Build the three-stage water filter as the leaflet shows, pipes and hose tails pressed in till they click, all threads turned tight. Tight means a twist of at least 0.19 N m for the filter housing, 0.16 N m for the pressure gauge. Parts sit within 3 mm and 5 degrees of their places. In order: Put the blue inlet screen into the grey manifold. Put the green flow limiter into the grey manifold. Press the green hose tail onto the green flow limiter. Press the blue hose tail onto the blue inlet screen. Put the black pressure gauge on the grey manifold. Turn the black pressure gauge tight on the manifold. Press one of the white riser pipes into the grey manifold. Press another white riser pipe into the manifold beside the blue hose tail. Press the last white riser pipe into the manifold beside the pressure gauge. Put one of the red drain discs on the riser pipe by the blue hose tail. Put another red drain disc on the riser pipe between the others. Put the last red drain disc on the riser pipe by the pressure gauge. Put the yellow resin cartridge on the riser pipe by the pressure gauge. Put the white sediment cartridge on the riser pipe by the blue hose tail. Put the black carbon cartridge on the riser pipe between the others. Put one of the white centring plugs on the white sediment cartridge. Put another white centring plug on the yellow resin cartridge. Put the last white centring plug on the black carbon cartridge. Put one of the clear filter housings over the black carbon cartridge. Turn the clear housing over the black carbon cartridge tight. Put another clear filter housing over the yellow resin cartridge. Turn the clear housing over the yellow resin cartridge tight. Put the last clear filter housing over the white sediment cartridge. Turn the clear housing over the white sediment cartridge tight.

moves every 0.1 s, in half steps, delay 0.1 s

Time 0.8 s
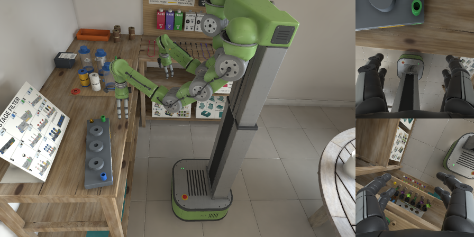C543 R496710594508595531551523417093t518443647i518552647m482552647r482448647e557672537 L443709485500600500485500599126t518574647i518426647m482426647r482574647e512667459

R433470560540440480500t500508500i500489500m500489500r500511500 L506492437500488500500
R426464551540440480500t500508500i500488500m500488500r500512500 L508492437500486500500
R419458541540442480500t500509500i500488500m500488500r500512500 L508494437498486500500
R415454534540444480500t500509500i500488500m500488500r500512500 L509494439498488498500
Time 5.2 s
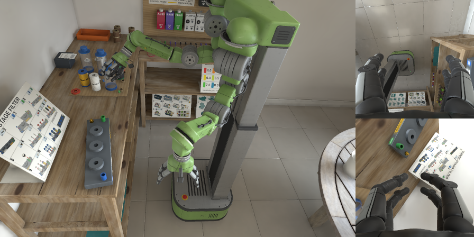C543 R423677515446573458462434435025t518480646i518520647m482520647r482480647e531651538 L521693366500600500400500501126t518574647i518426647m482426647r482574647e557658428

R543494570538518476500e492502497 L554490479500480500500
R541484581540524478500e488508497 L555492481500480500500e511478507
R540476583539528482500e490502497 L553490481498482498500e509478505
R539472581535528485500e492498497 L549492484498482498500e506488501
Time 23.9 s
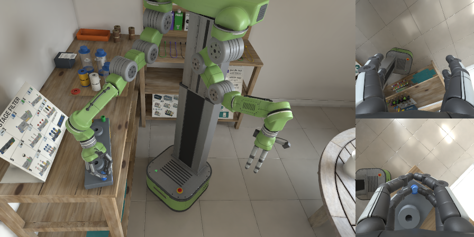C543 R439716386532591472433500426000t518491646i518505646m482513646r482487646e453636469 L603690398500600500450500413126t518574647i518426647m482426647r482574647e565653461

R501500504
hold
hold
R501500504
hold
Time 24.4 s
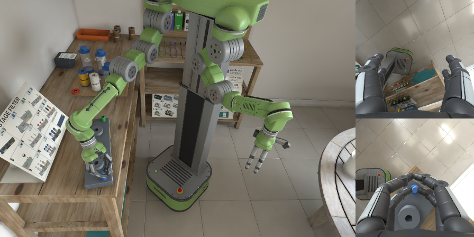C543 R439716386531591471433500426000t518491646i518505646m482513646r482487646e453636470 L603690398500600500450500413126t518574647i518426647m482426647r482574647e565653461

Rt500503499
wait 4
R500498506t500502499
hold
hold
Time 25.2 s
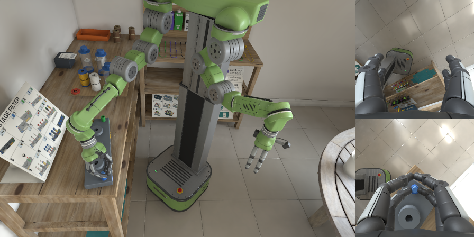C543 R439716386531591471433500426000t518492646i518505646m482513646r482487646e453637470 L603690398500600500450500413126t518574647i518426647m482426647r482574647e565653461

R501498504
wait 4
R498500506
R496502507e499508504
R498504508e499514504
R500506506e499516502 Le501498498
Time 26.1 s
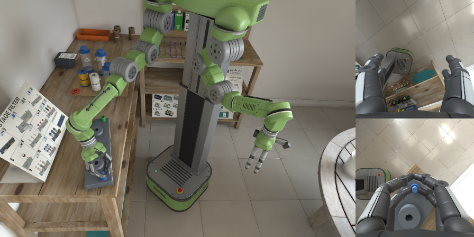C543 R438717387531591471433500426000t518492646i518505646m482513646r482487646e453638471 L603690398500600500450500413126t518574647i518426647m482426647r482574647e565653461

R499506504e500512500
R499506504e500512500 Le501498498
R499504504e500510500
R501504504e500508500
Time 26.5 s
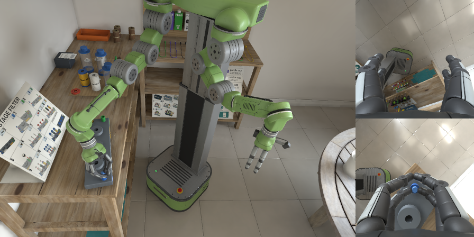C543 R438719387531591472433500426000t518492646i518505646m482513646r482487646e453641471 L603690398500600500450500413126t518574647i518426647m482426647r482574647e565653461

R501502503e501508498 Le501500498
hold
hold
hold
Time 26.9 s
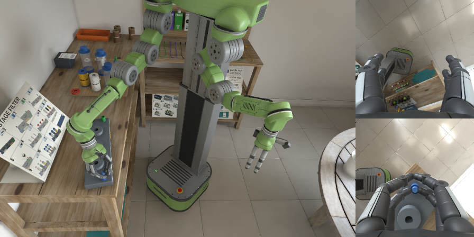C543 R438719387531591472433500426000t518492646i518505646m482513646r482487646e453642471 L603690398500600500450500413126t518574647i518426647m482426647r482574647e565653461

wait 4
Rt500501499i500498499
Rt500496500i500504500m500500499r500499500
Rt500490501i500513501m500504501r500496501
Rt500489501i500516501m500505501r500495501
Ri500512501r500494501
Rt500497500
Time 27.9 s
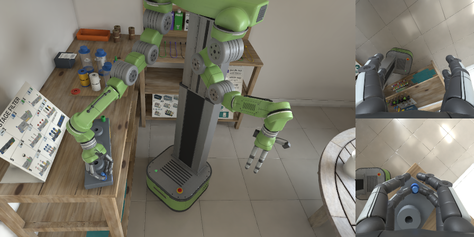C543 R438719387531591472433500426016t518483646i518514647m482516646r482485646e453642471 L603690398500600500450500413126t518574647i518426647m482426647r482574647e565653461

Ri500501500r500498500
hold
Rt500501500
hold
Ri500499500
R501492504t500499500i500501500m500502500r500498500
R501480504e501502503
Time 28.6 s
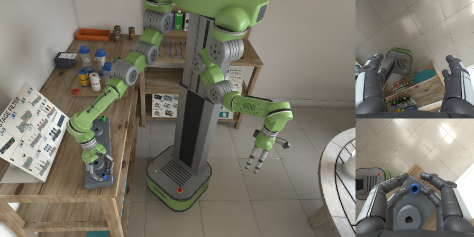C543 R438719387531591472433500426023t518481646i518519647m482518647r482481646e453642471 L603690398500600500450500413126t518574647i518426647m482426647r482574647e565653461

R499470516502502501500r500499500e507512517
R497466547505506504500
R498466577506506506500
R499472599510504508500
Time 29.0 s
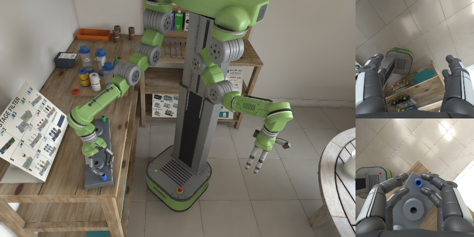C543 R438712396528592473431500428025t518480646i518521647m482520647r482480646e457648481 L603690398500600500450500413126t518574647i518426647m482426647r482574647e565653461

R498476602511504510500
R498480598513504511500
R496482585514504509500
R495486568513502506500
